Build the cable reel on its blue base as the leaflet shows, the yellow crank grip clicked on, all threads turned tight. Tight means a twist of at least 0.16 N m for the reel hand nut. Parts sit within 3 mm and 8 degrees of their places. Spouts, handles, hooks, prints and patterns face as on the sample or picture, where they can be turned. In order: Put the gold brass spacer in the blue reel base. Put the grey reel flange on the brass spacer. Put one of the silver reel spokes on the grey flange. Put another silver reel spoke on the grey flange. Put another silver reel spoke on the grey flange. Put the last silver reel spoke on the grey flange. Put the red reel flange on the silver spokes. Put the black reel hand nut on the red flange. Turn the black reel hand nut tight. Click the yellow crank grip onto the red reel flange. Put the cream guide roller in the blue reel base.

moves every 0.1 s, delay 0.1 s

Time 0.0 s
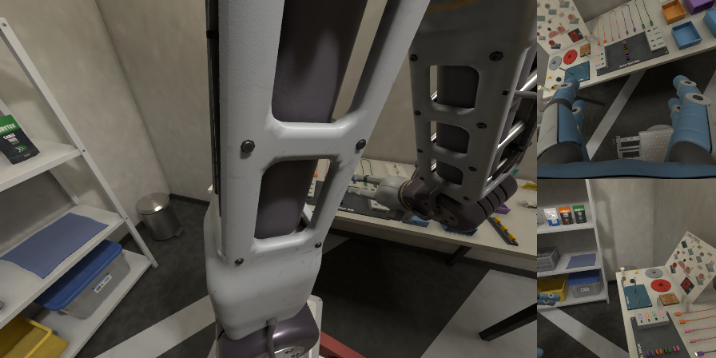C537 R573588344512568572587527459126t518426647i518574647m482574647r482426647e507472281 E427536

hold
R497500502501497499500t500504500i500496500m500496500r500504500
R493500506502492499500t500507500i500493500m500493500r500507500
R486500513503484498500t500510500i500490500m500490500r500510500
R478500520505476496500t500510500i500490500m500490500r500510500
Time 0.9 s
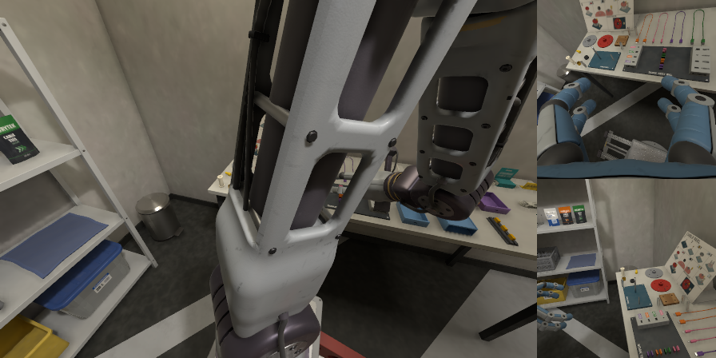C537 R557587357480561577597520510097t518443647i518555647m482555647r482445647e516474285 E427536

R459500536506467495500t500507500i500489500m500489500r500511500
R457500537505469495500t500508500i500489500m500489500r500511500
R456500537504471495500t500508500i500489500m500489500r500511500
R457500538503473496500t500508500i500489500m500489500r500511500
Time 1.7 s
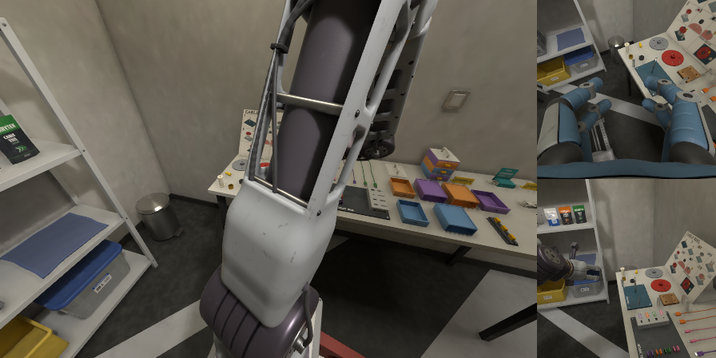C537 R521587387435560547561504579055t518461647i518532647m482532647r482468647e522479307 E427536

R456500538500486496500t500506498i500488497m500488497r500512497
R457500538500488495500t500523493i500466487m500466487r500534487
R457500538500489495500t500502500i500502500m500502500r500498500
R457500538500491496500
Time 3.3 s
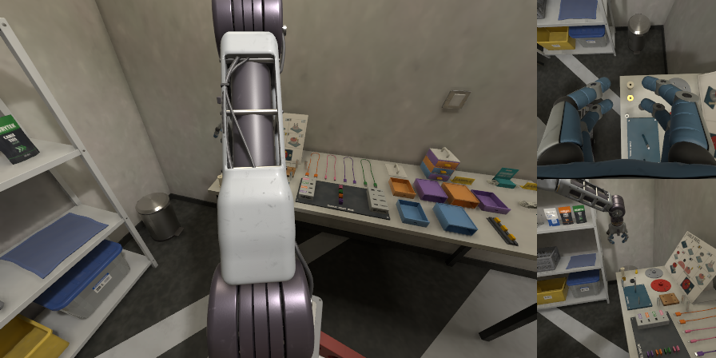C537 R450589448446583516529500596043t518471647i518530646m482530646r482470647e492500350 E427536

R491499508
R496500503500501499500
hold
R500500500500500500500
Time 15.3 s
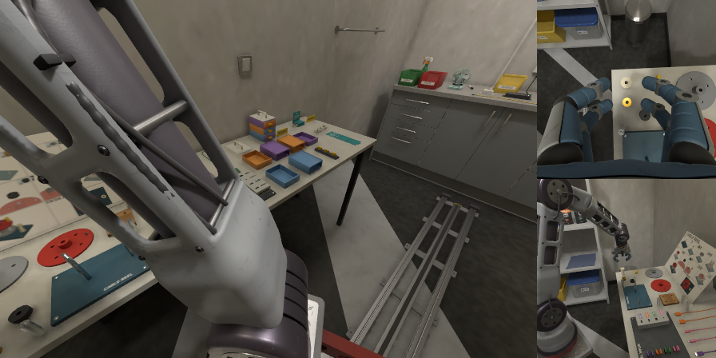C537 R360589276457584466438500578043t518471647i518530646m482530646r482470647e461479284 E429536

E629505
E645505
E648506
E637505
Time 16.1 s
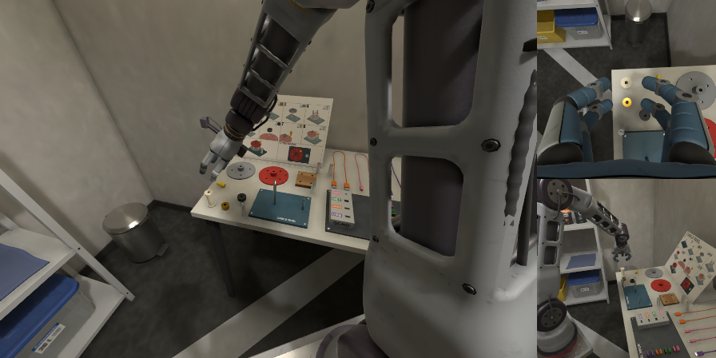C539 R465588372448584517531500595043t518471647i518530646m482530646r482470647e527478292 E486539

hold
hold
hold
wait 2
R500506500
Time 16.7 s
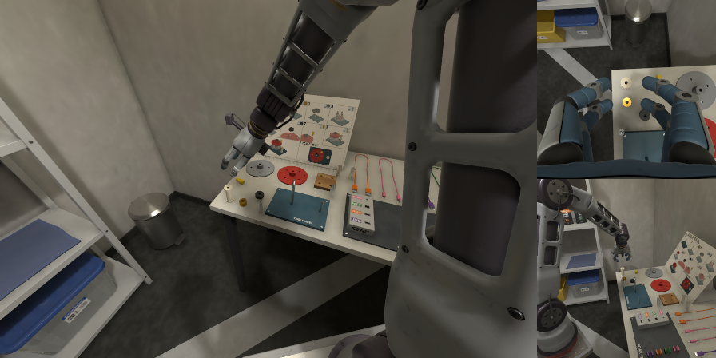C539 R475588374450584521538500593043t518471647i518530646m482530646r482470647e531478290 E490539

R499513500
R499526500
R498537499
R498543499500499500500
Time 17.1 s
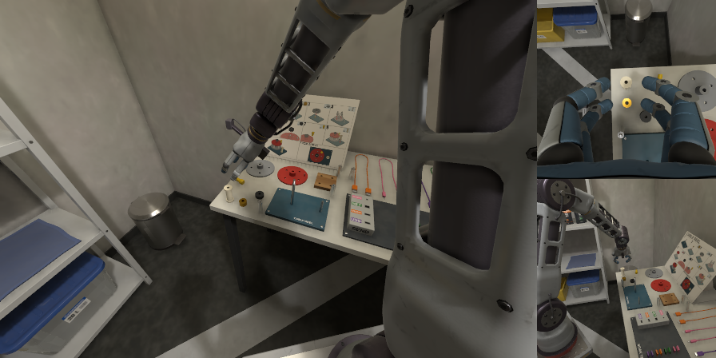C539 R474593374450584521538500593043t518471647i518530646m482530646r482470647e530480293 E490539

R498541499
R500532500
R500520500
R500509500
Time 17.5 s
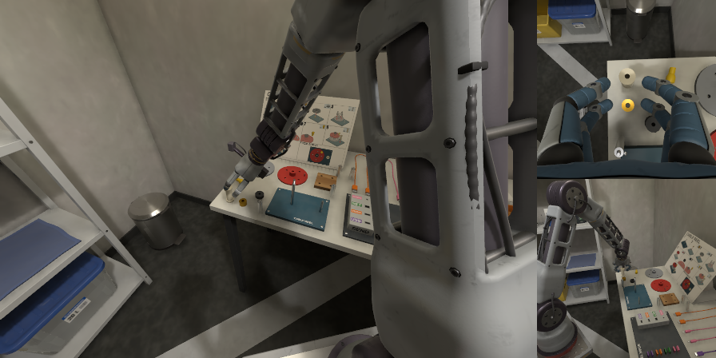C539 R474609374449584520537500593043t518471647i518530646m482530646r482470647e526485303 E490539

hold
hold
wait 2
R501505499
R503512499
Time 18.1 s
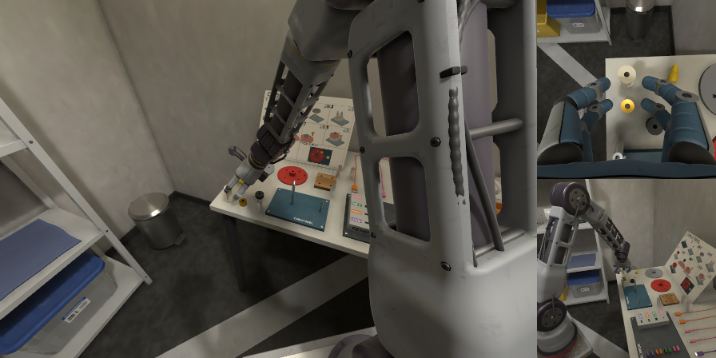C539 R474612374449584520537500593043t518471647i518530646m482530646r482470647e526486305 E490539

R504521499
R504525500
R503523500
R501516500
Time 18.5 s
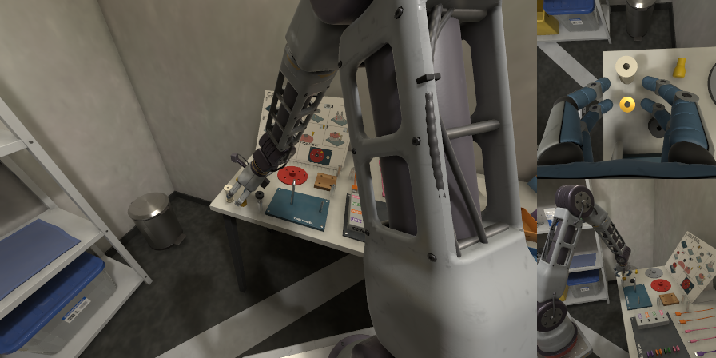C539 R475619373450584520537500593043t518471647i518530646m482530646r482470647e525489309 E490539

R500508500
R500503500
hold
hold
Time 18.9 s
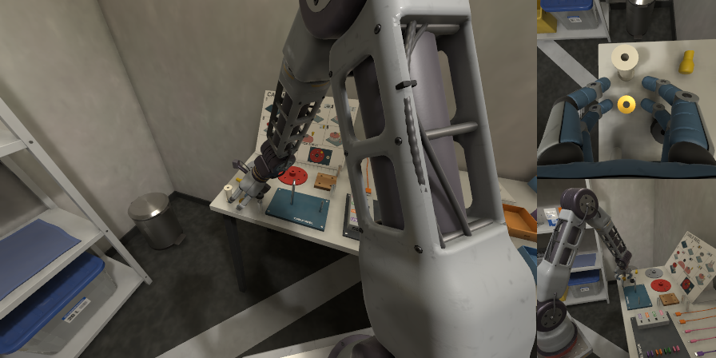C539 R476624373449584520537500593043t518471647i518530646m482530646r482470647e524491312 E490539

hold
Rm500487500r500513500
hold
hold
Rm500495500r500506500
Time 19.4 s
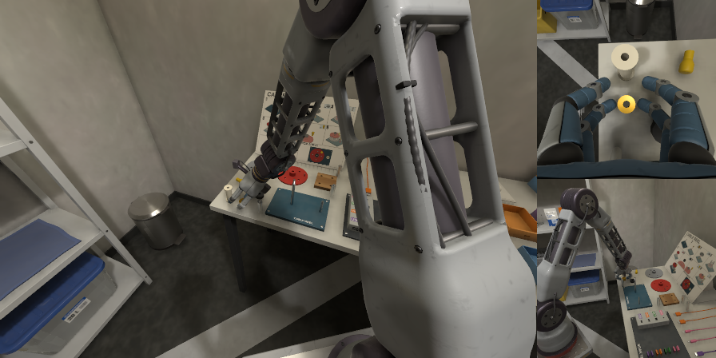C539 R476624373450584520537500593043t518471647i518530646m482521647r482479647e524491312 E490539

Rm500493499r500508499
Rm500489498r500511498
Rm500486497r500514496
Rm500484495r500516495
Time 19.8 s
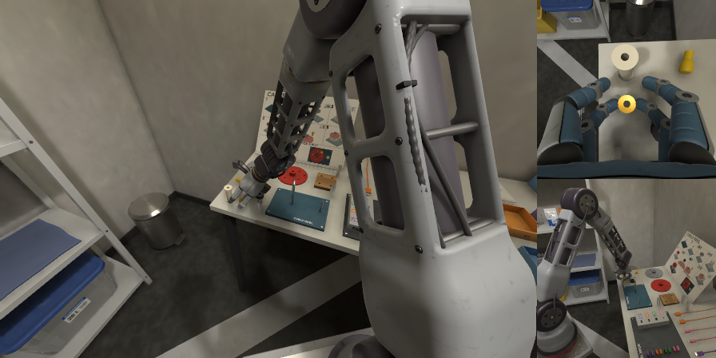C539 R476624373450584520537500593043t518471647i518530646m482520648r482481648e524491312 E490539

Rm500482493r500518493
Rm500480492r500520491
hold
hold
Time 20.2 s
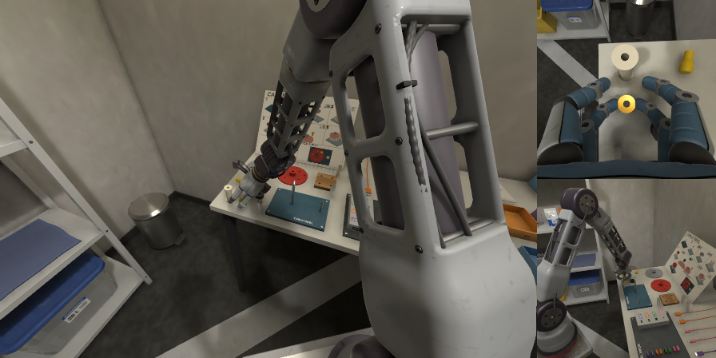C539 R476624373450584520537500593043t518471647i518530646m482518648r482481647e524491312 E490539

R500495500
R501489500500501500500
R508482500500502500500
R517479499500503500500
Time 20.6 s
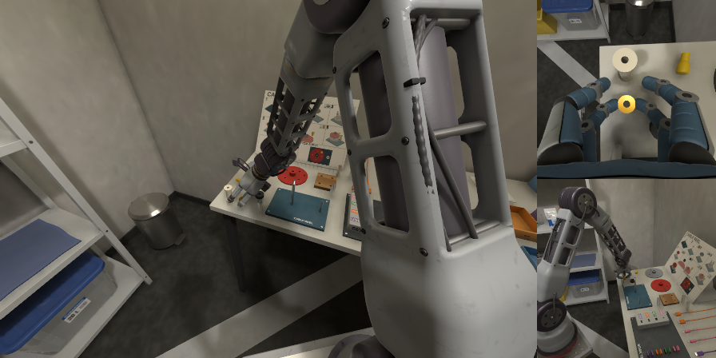C539 R476621373450584520538500593043t518471647i518530646m482518648r482482647e524490311 E490539

R528474498500504500500
R536470497500506500500
R541466497500507500500
R542464497500507500500
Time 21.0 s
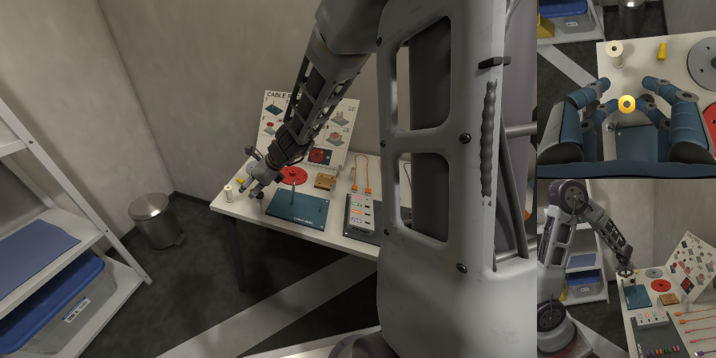C539 R488609372451584524544500590043t518471647i518530646m482518648r482482647e531484302 E490539

R543464497500507500500
R543465497500507499500
R542467498499507499500
R538471498499506500500
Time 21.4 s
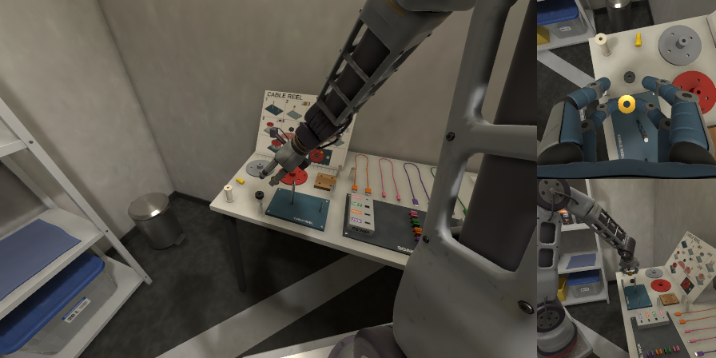C539 R506594371454584529553500585043t518471647i518530646m482518648r482482647e540477287 E490539

R532481498500505500500
R524491498500504500500
R515502499500503499500
R507507500
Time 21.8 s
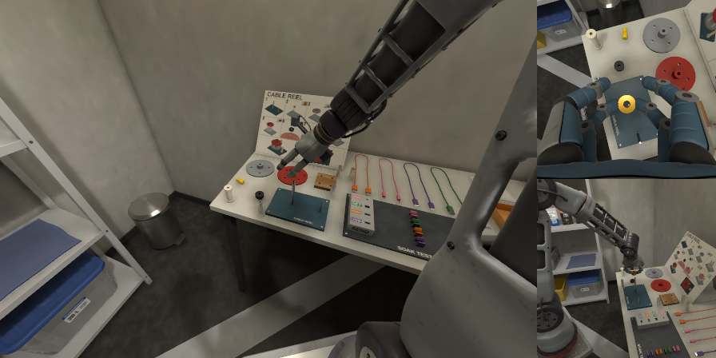C539 R518588371456584532559500581043t518471647i518530646m482518648r482482647e545474279 E490539

R502506500m500497499r500503500
Rm500496498r500504499
R500500500m500493496r500506498
Rm500490495r500509497
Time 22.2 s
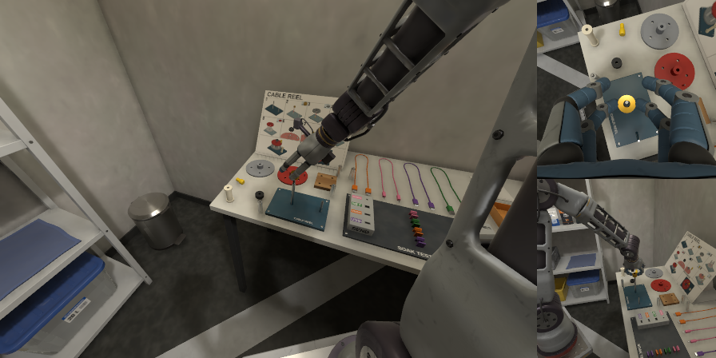C539 R520590371456584532559500580043t518471647i518530646m482519647r482481648e545474280 E490539

Rm500488495r500512496
Rm500487495r500514495
hold
hold
R500503500500501502500
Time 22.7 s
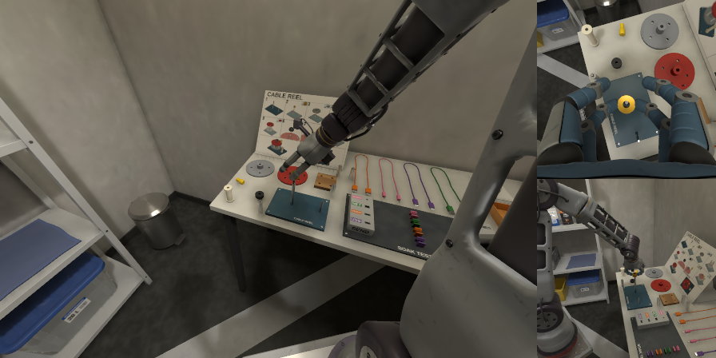C539 R519590371457584532559500580043t518471647i518530646m482518646r482481647e545474280 E490539

R500506501501501503500
R500510501501500503500
R500511500
R500512500
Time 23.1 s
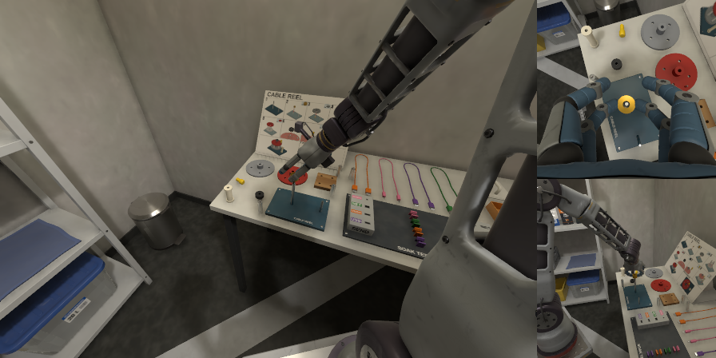C539 R519593371454582533560501580043t518471647i518530646m482518646r482481647e545475282 E490539

R500511500
R500513500
R500516500
R500523500
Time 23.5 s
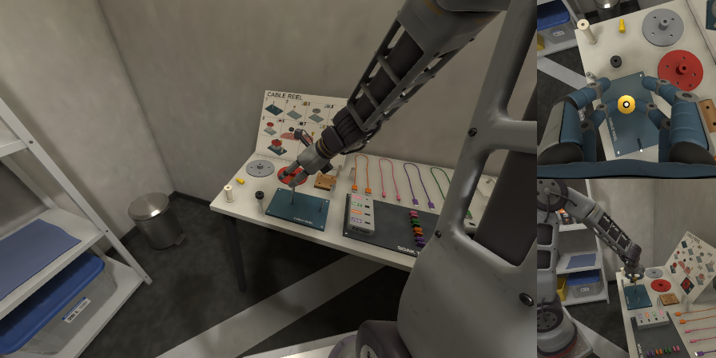C539 R519598371454582533560501580043t518471647i518530646m482518646r482481647e546476286 E490539

R500531500
R500535500
R500535500
R500530500
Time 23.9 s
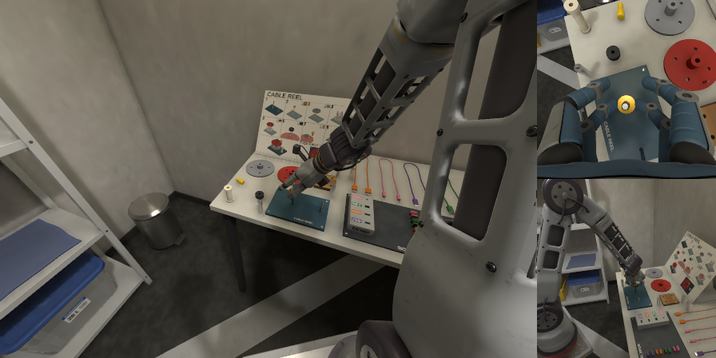C539 R519611371454582533560501580043t518471647i518530646m482518646r482481647e546480296 E490539

R500523501
R500514500
R500509500
R500506500
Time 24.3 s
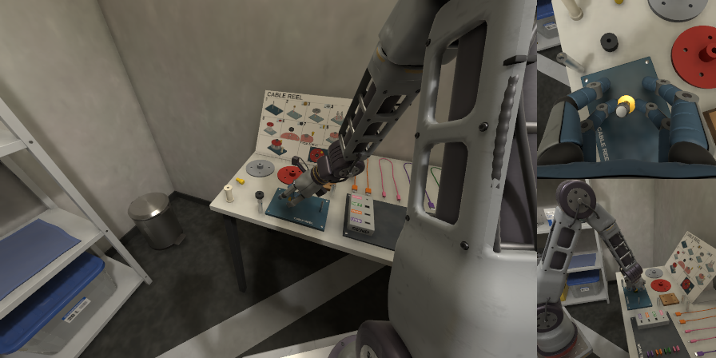C539 R519619371454582533560501580043t518471647i518530646m482518646r482481647e546484305 E490539

R500505500
hold
hold
hold
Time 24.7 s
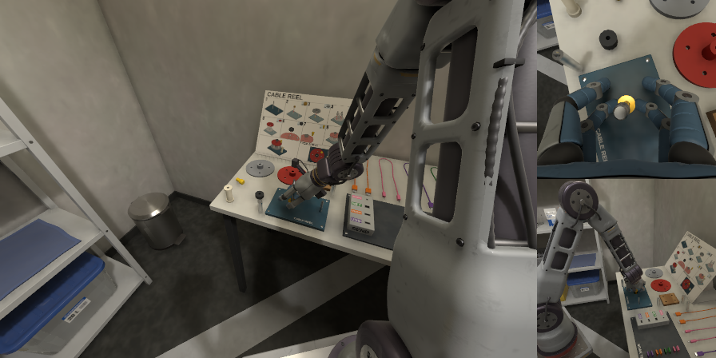C539 R519621371454582533560501580043t518471647i518530646m482518646r482481647e546485306 E490539

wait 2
Rm500518500r500483500
Rm500517499r500482499
Rm500516498r500482499
Rm500509499r500492499
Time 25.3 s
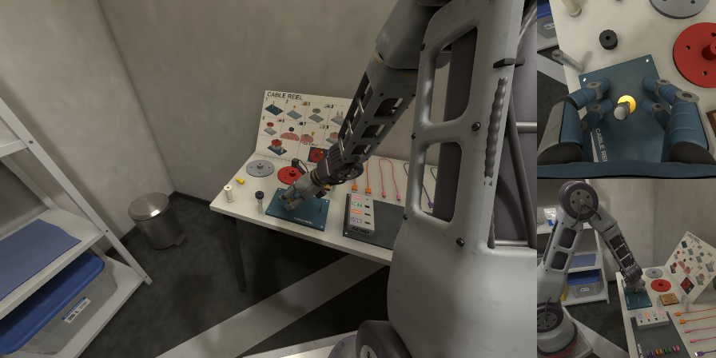C539 R519621371454582533560501580043t518471647i518530646m482531646r482468647e546485306 E490539

Rm500501501r500501500
Rm500497502r500504500
Rr500505501
Rm500497501r500503500
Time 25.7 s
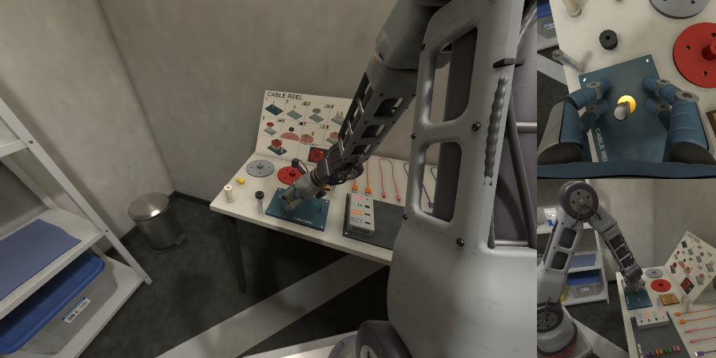C539 R519621371454582533560501580043t518471647i518530646m482534646r482466646e546485306 E490539

hold
Rm500499500
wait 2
R500495500t500501500i500499500m500498500r500501500
R500488501t500499500i500500501r500502500
R499477503t500499500i500500501
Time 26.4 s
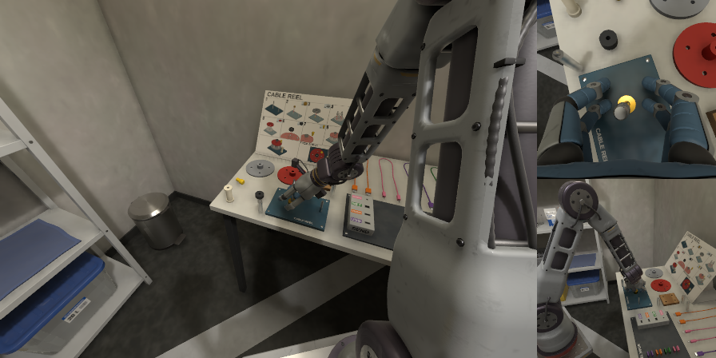C539 R519620371454582533560501580043t518471647i518530646m482531647r482469646e546485306 E490539

R496469507t500499500i500501500r500501500
R492464513i500500499
R489466521500499500500t500501500
R485469529499498499500
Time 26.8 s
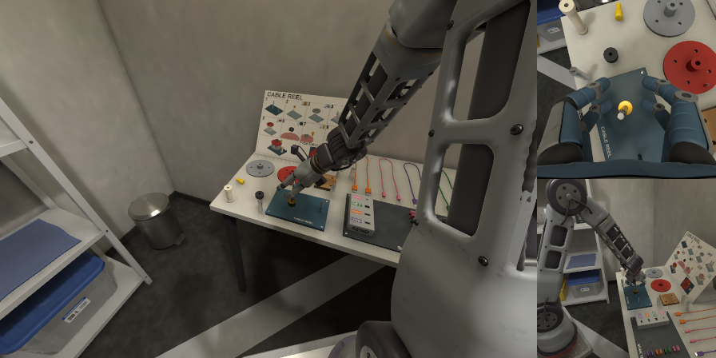C539 R518609374454582533560501580044t518470647i518530647m482530647r482470646e545481297 E490539

R481472536499497498500
R479476541499497498500
R477480544499497498500
R477485545498497498500
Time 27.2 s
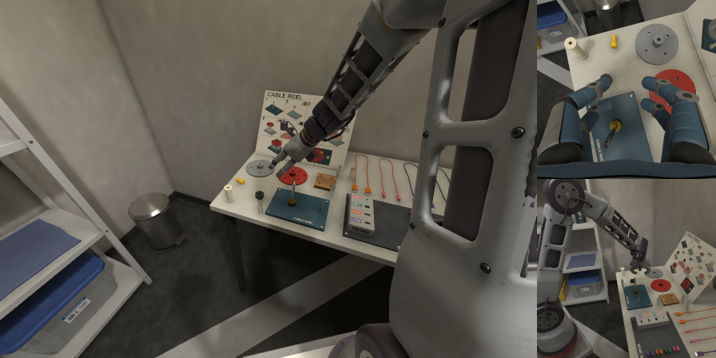C539 R510597388455584531557501582043t518471647i518530646m482530647r482470646e542481299 E490539

R477488545499497498500
R477493544499497498500
R477496543499497498500
R479503540499497498500
